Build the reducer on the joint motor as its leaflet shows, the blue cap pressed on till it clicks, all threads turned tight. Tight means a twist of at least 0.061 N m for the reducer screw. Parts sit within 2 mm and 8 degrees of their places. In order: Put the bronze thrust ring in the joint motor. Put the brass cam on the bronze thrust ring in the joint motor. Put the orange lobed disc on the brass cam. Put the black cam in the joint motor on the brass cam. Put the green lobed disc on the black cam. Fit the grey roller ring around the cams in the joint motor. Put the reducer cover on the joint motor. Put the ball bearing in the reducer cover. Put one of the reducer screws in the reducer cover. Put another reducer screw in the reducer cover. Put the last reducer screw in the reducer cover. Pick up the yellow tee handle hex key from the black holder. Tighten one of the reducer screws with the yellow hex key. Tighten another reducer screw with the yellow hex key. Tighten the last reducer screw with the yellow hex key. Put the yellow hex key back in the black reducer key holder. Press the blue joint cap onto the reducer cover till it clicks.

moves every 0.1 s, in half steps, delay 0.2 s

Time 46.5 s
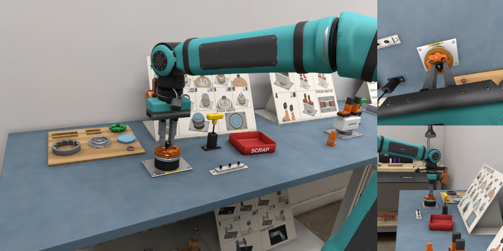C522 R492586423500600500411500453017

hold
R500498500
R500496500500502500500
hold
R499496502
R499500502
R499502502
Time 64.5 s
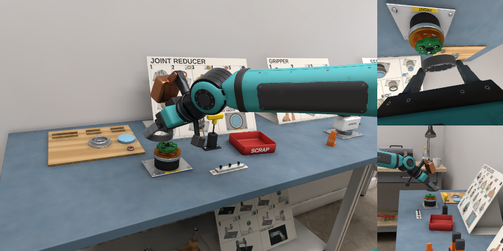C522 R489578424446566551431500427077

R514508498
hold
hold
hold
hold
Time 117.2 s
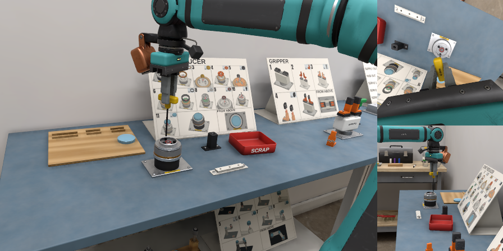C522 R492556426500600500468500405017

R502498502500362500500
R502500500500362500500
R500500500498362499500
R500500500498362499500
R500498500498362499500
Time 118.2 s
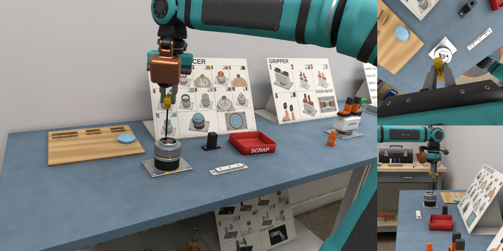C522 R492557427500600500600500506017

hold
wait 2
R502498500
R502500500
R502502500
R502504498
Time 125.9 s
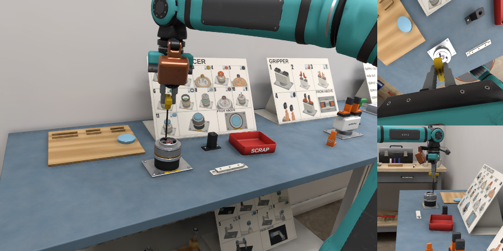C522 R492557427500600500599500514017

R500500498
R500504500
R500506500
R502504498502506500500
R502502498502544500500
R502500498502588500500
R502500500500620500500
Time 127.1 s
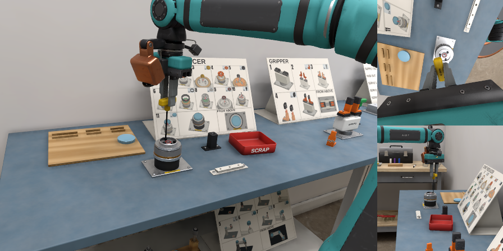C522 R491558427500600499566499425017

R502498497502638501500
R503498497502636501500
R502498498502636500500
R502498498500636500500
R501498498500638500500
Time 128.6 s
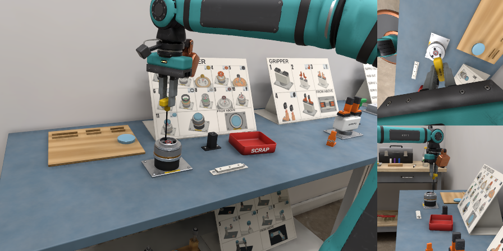C522 R491558426500600500425500567017

R503498500500638500500
R502498501500636500500
R502498500500632500500
R502498500500610500500
R502498500500582500500
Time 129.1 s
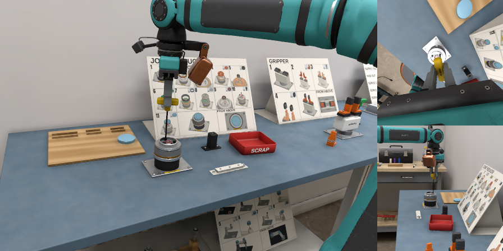C522 R491558426500600500516500599017

R502498499502546499500
hold
R502498499500506500500
hold
hold
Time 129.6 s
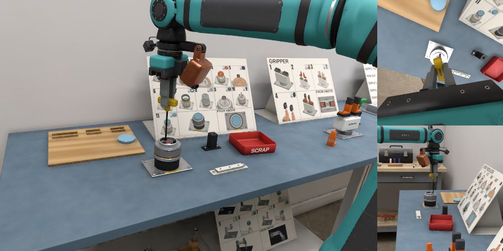C522 R491558427500600500551500586017

hold
R502488499502488499500
R502482499500468500500
R503480498500432500500
R503488496500398500500
R501496497500376500500
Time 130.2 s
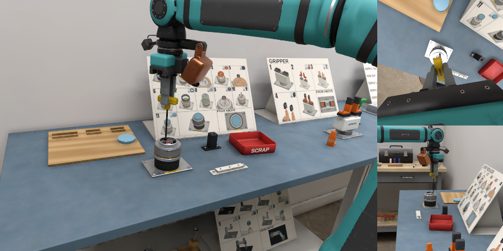C522 R491556427500600500536500593017

R502498498500366500500
R502498498500364500500
R502498498500364500500
R502498496500362500500
R502500497500362500500
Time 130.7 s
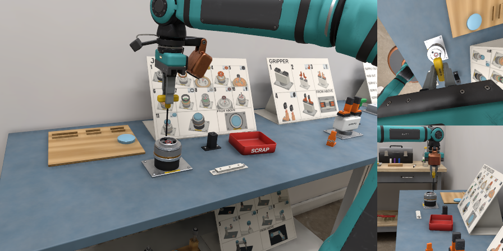C522 R491556426501600500444501583017

R503500497501362501500
R503498498501362502500
R504498499500362500500
R502498500500362500500
R502498500500364500500
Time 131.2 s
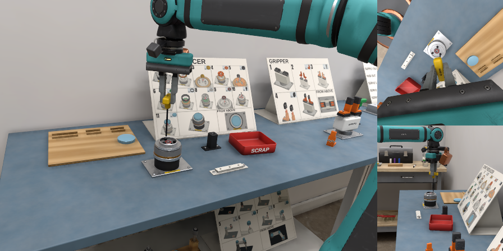C522 R491556426500600501400500496017

R502498499500364502500
R504498497499362502500
R504498498500362500500
R503500500500362500500
R503500501499362498500
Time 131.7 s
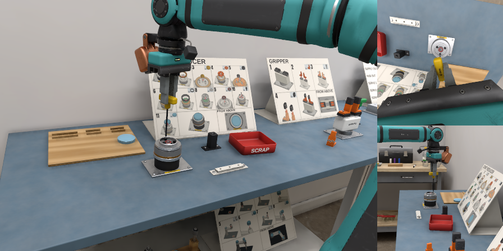C522 R492556426500600500450500413017

R503500501499362498500
R502498500500362500500
R502498500498362500500
R501498498498362499500
R500498500500362500500
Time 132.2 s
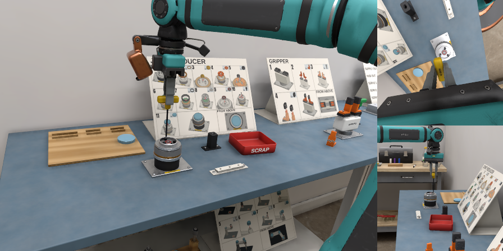C522 R492557426500600500556500417017

R500498500500362500500
R502498499500364500500
R502498499500370500500
R500498500500408500500
R500498498500450500500
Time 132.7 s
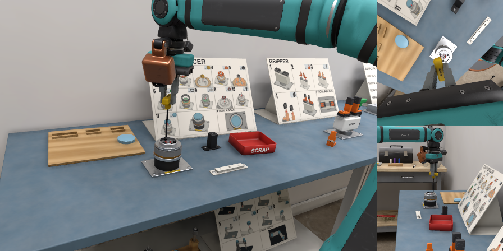C522 R492557427500600500600500492017

hold
R502498498
hold
hold
R502502498
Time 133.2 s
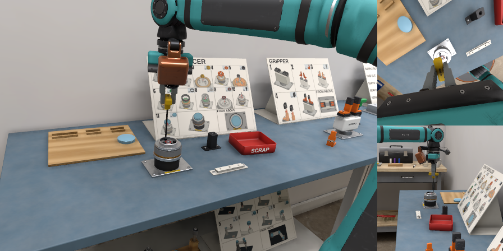C522 R491557427500600500599500514017

R502506498
R502508498
R502506500500506500500
R502502500500544500500
R502500498500586498500
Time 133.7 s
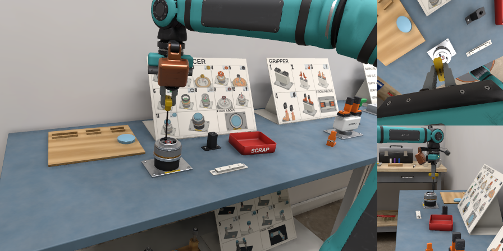C522 R492558427500600500599500513017

R502498498500618498500
R504498498502632500500
R504498499502636499500
R504498498502636499500
R503498498500636500500
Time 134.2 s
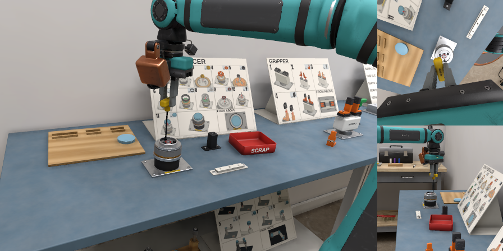C522 R492558427500600500579500439017

R504498498500636500500
R504498498502638501500
R503498497501638498500
R502498498500638498500
R502498498500636498500
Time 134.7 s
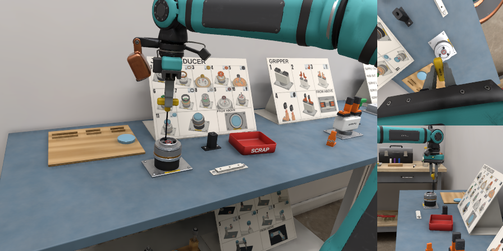C522 R492559426499600500491500400017

R501498498501636498500
R501498497501636497500
R502498499502636499500
R501498498500638500500
R501498498501636498500
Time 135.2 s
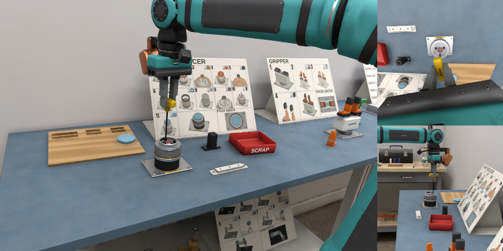C522 R491559426500600500411500454017

R500498500501636498500
R500498500500636498500
R502498500502636498500
R502498499502636499500
R503498501502636499500
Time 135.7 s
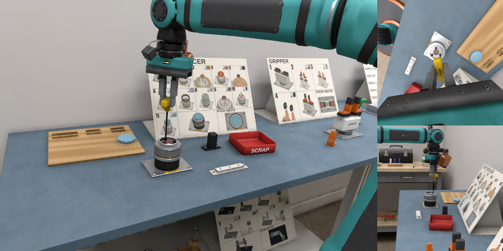C522 R491559426500600500414500550017

R503498500501638499500
R502498501501638498500
R502496501501636498500
R504496501500632498500
R504496500500610500500
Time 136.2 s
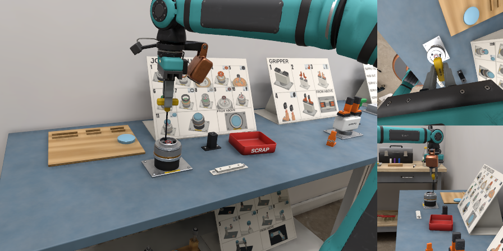C522 R491559426500600500496500600017

R504496499500582500500
R502496499502546499500
R502496499501522497500
hold
R503496501500502500500
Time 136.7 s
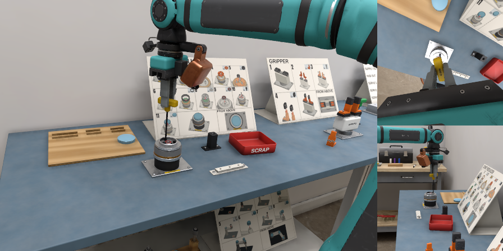C522 R491559427500600500550500587017

hold
hold
R502488499502486499500
R502482499502468499500
R503482498502430499500
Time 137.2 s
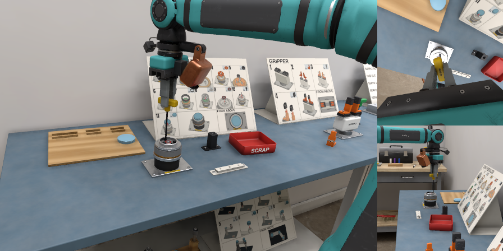C522 R491558427500600500549500587017

R503490496500398500500
R501496497500376500500
R502498498500368500500
R502498498500364500500
R503498496500364500500
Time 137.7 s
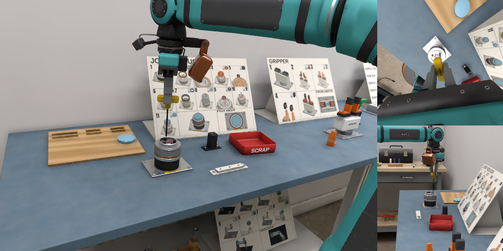C522 R491556427500600500481500598017

R502498496500362500500
R502498497500362500500
R501498499500362500500
R503498498500364500500
R504498499500364500500
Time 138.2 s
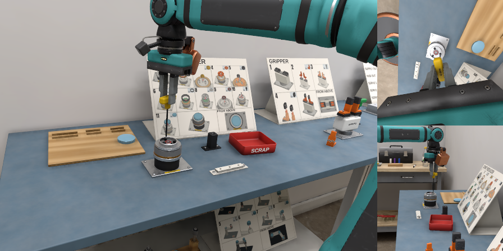C522 R491557426501600500404501527017

R504498499500362500500
R504500500500362500500
R502500499500362502500
R503500499499362502500
R503498500499362502500
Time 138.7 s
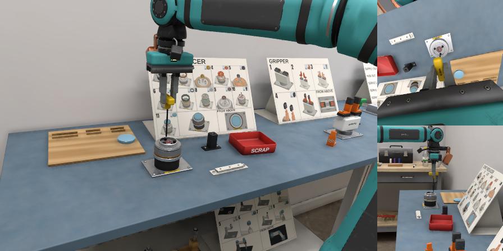C522 R492557426500600501420501440017

R503498500500362500500
R502498499500362500500
R502498499500362500500
R502498500500362500500
R502498500500364500500
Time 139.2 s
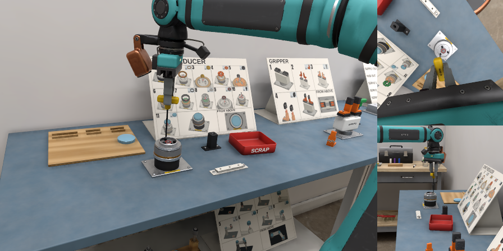C522 R492557426500600500509500400017

R502498501501364498500
R500498500499362497500
R500500500498362499500
R500500500499362498500
R502498499500370500500
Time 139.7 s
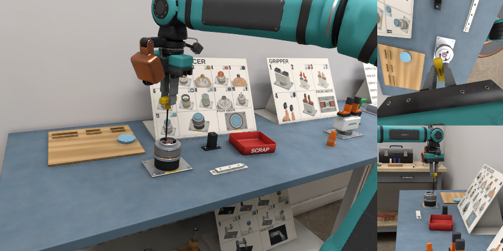C522 R492557427500600500589500454017

R501498498500408500500
R500498498500450500500
hold
hold
hold
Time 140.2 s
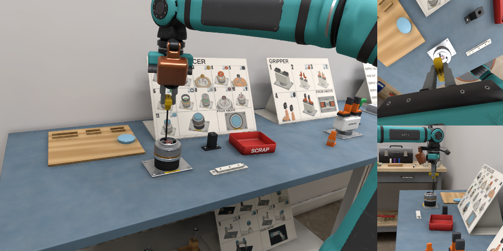C522 R491557427500600500599500514017

hold
R502500498
R502504498
R502506498
R502504498500506500500
R502502498500544500500
R502500498502586500500
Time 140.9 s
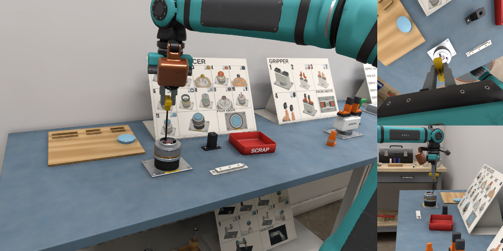C522 R491558427500600500599500514017

R504500498502618500500
R504498498502632500500
R504498499500636500500
R504498498500636500500
R503498498500636500500
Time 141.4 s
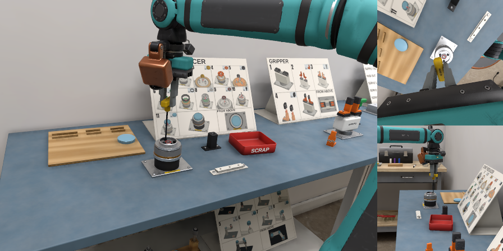C522 R492559426500600500585500448017

R503498497501636498500
R502498497501638498500
R503498497500638500500
R502498498500638500500
R502498498502636500500
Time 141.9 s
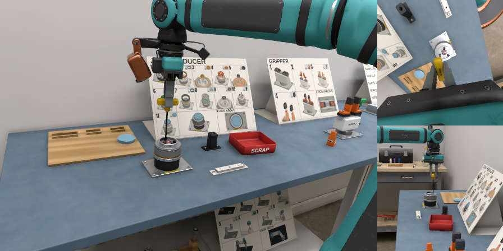C522 R492559426500600500491500400017

R501498498501636498500
R501498497501636497500
R502498499500636500500
R501498498500636500500
R501498498501636498500
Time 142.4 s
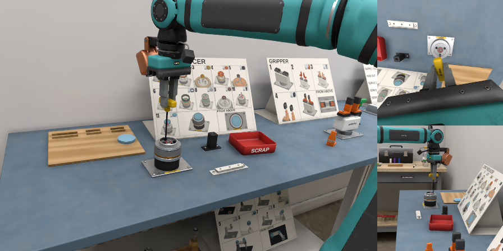C522 R491559426500600500411500454017

R501498498501636498500
R500498500500636498500
R502498500500636498500
R502498499499636498500
R502498499502638499500
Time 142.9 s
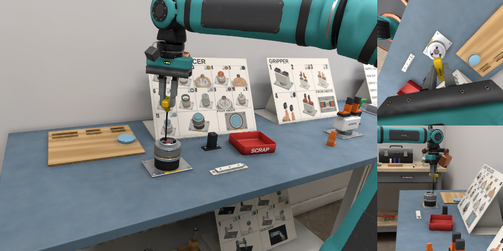C522 R491559426500600500409500541017

R503498500501638499500
R502498501501636498500
R502498501499636497500
R502498500500632498500
R504496500500610500500
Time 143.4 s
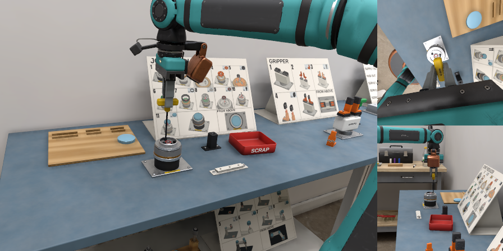C522 R491559426500600500486500599017

R504496499502582500500
R504496499500548500500
hold
hold
hold
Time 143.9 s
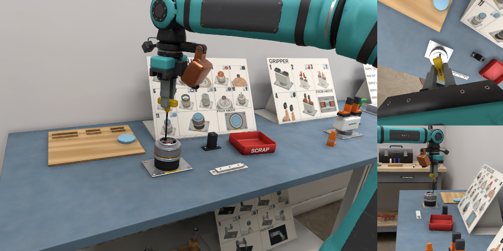C522 R491559427500600500550500587017

hold
R502488499501486497500
R502482499499468498500
R502482499499430498500
R502490499500398500500
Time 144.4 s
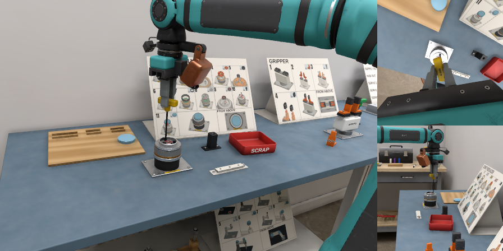C522 R491557427501600500545500590017

R501496497501376502500
R502498498500368502500
R502498496500364500500
R502498498500364500500
R502498496500364500500
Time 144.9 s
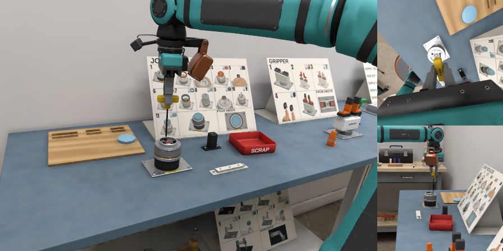C522 R491557426500600500462500592017

R502498497500364500500
R503498497500362500500
R503498498501362502500
R504500499501362502500
R504500499500362500500
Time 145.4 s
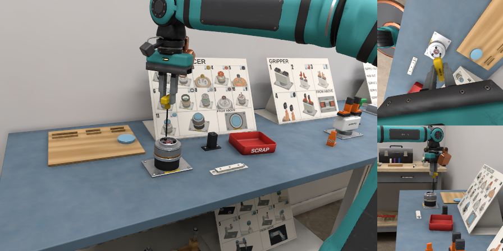C522 R491557426501600500401501517017

R502498500500362500500
R502498499500362500500
R503498499500362500500
R504498498500362500500
R503498500497362500500
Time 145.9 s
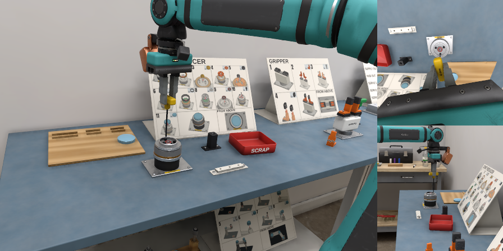C522 R492557426500600501434501425017

R503498501497362499500
R503500501498364501500
R502500500500364500500
R502498498500362500500
R501498498500362500500
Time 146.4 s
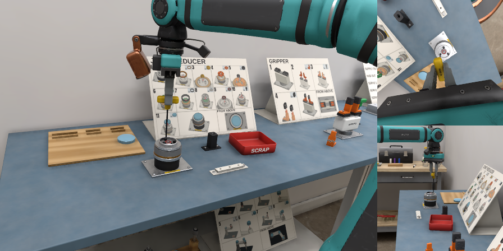C522 R492557427500600500528500404017

R500498500500362500500
R500498500500362500500
R500498500500362500500
R500498500499370498500
R502498499499408498500
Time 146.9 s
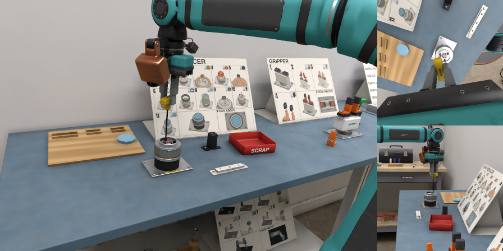C522 R492557427500600500596500473017

R502500498500450500500
R502498498
hold
hold
hold
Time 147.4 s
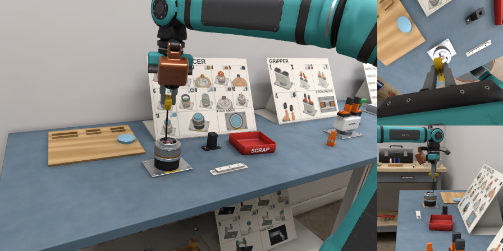C522 R492557427500600500599500514017

R500502498
R500506498
R500508498
R502506498500506500500
R502502498500544500500
R502500498500588500500
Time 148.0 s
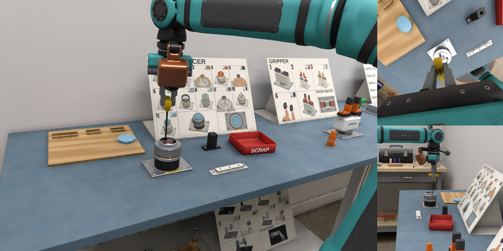C522 R491559427500600500599500514017

R502498498500620500500
R502498498500632500500
R504498499500636500500
R504498498500638500500
R503498498501638502500
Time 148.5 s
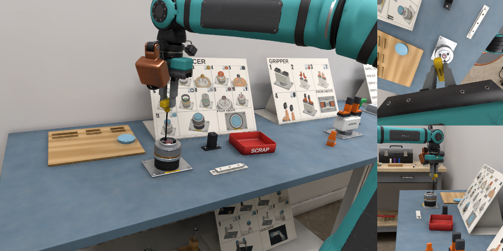C522 R491559427500600500579500439017

R503498497503638500500
R502498497503638499500
R503498499500638500500
R502498498500638500500
R502498498500638500500
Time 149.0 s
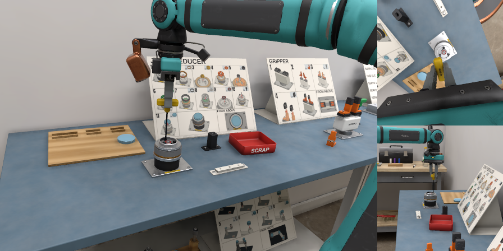C522 R492559426500600500480500402017

R501496497502638499500
R501496497502638499500
R500496497502638499500
R501496498501638498500
R501496498500638500500
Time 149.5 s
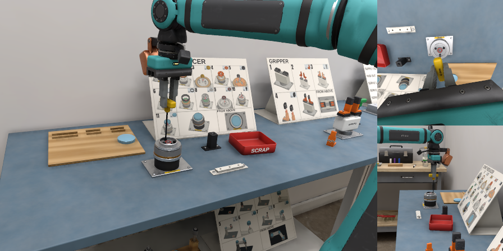C522 R491559426500600500410500456017

R500496500500638500500
R500496500500638500500
R500496500500634500500
R502496499500610500500
R502496499500582500500
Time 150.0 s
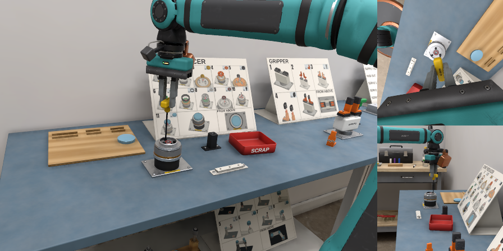C522 R491559426500600500415500553017

R501496499500546500500
R501496499501522499500
hold
hold
R503496500500500500500
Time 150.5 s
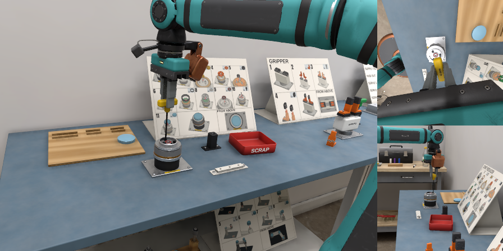C522 R491559426500600500440500580017

hold
R503496500500516500508
R503496500500544500500
R503496500500568500500
R502496501500582500500
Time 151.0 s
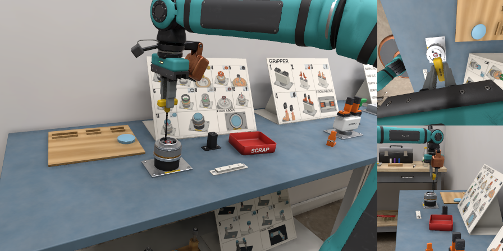C522 R491559426500600500452500588017

R502496501500588500500
R502496501500590500500
R502496498500590500500
R502496498500588500500
R502496500500580500500
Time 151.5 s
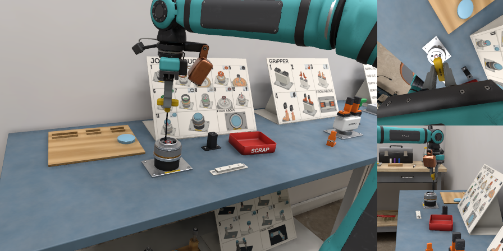C522 R491559427500600500515500599018

R502496500500564500500
R502496499500544500500
R502496499502524499500
hold
hold
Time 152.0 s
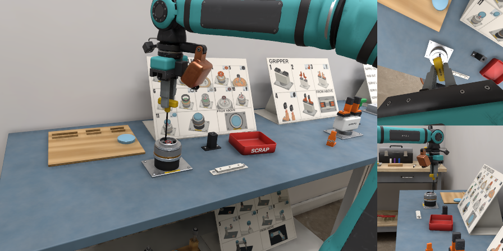C522 R491559427500600500550500587018

hold
hold
R502498499500484500490
R502496499500470500500
R502496499500468500500
R502494499500478500500
